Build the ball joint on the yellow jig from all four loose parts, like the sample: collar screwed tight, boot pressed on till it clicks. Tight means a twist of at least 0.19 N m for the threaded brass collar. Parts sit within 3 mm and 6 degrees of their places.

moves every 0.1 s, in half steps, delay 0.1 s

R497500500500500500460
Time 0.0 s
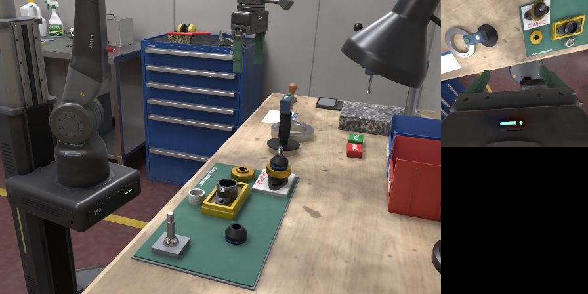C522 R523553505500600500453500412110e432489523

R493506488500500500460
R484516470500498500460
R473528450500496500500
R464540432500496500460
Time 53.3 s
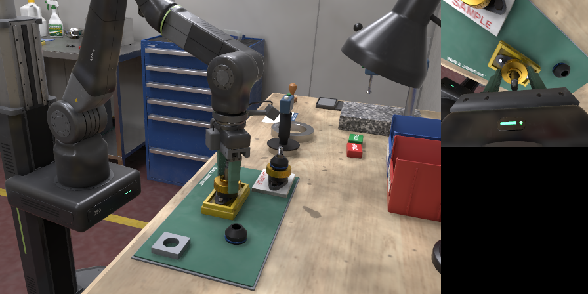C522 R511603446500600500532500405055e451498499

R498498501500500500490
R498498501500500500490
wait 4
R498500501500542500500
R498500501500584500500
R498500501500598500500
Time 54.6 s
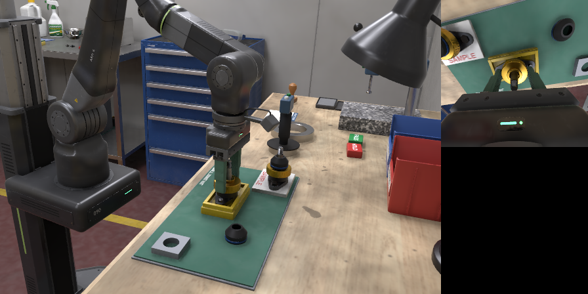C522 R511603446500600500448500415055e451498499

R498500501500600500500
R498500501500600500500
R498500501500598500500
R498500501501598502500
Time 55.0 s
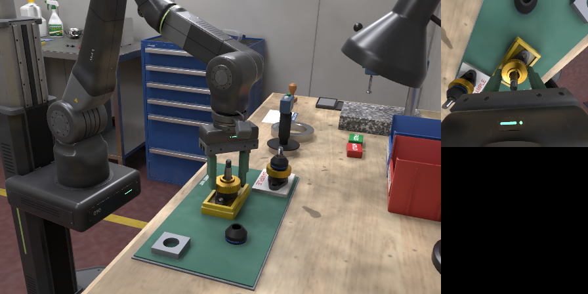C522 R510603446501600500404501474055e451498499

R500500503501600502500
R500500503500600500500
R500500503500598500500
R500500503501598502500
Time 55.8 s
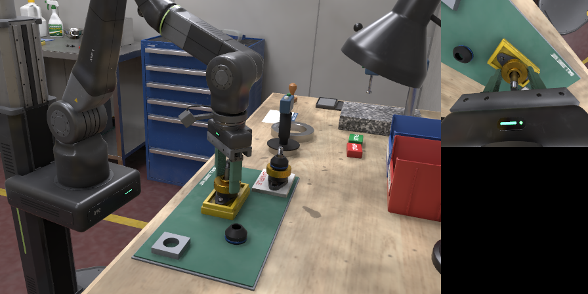C522 R510603446500600500474501597055e451498499

R498500501500524500500
hold
hold
R497500502500504500515
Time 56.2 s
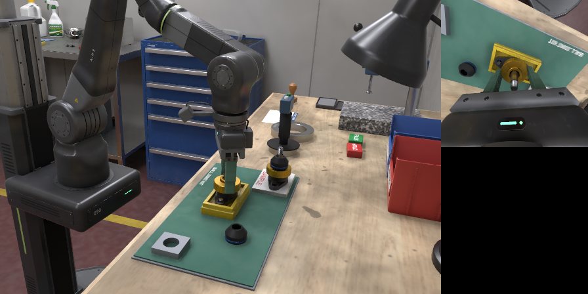C522 R511603446500600500490500600055e451498499

R497500502500504500510
hold
hold
hold
hold
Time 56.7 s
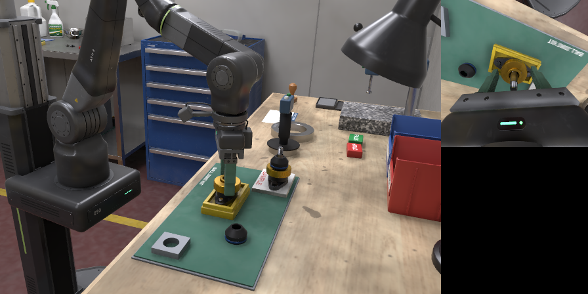C522 R510603446500600500491500600069e451498499

R500494500
R498476501
R498452501500500500492
R498432501
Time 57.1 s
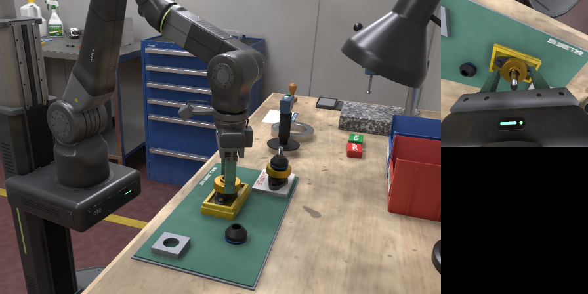C522 R511601446500600500492500600065e450497500

R499426498
R498440491
R499458480
R505480458
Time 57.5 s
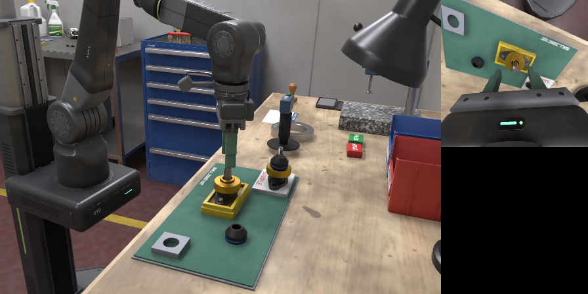C522 R511587445500600500492500600057e445495502

R508494435
R509500414
R510500406
R507502413
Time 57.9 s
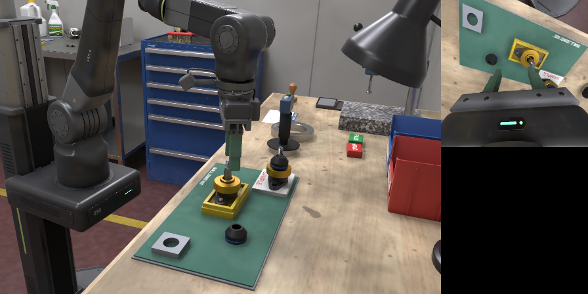C522 R512584431500600500492500600057e450499494

R507504428
R506514452
R502530473
R500552490
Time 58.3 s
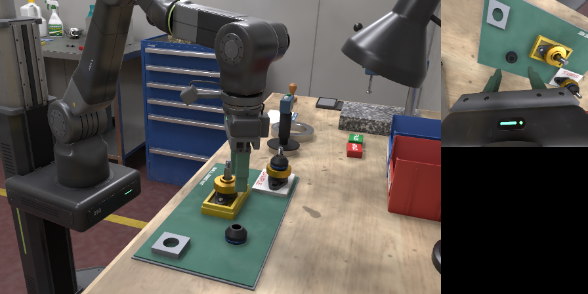C522 R514586415500600500492500600057e456506484

R499566498
R500562503
R500546503
R498524504
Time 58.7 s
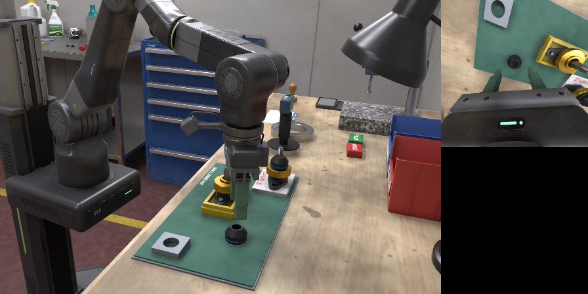C522 R515599414500600500492500600057e459509481

hold
hold
R498498501
R498502501
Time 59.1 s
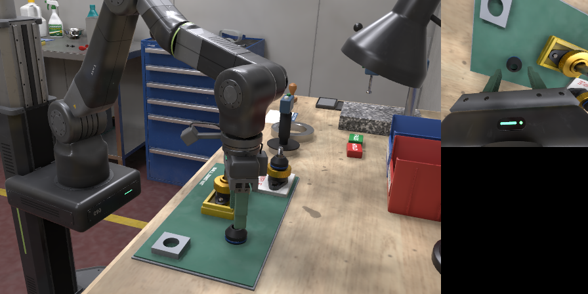C522 R514602414500600500492500600057e460509481

R498520501
R498538501
R498544501
R498538501
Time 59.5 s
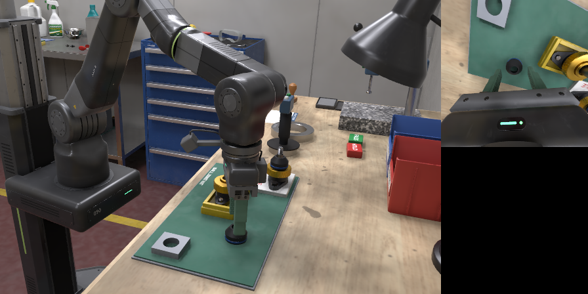C522 R514607414500600500492500600057e461510480

R497522502
hold
R498498501
R500498500500500500460
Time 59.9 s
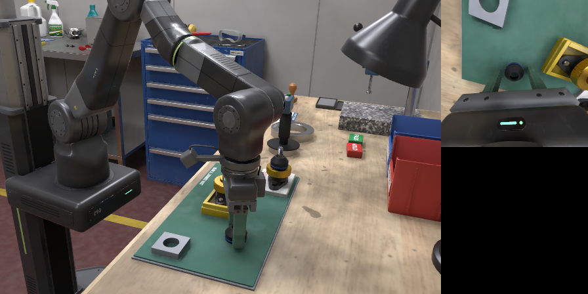C522 R514612414500600500492500600057e462512479

R501498502500500500460
R500498503500500500460
R498498501500500500460
R498498501500500500460
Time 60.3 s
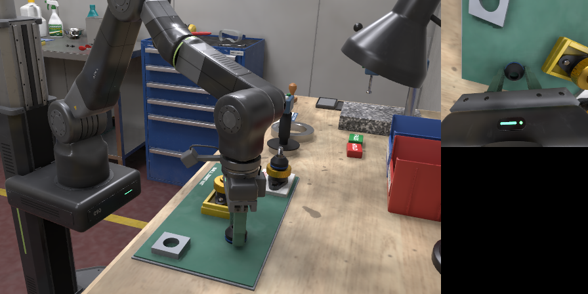C522 R514612414500600500492500600039e463512478

hold
hold
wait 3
R498476501
R498452504
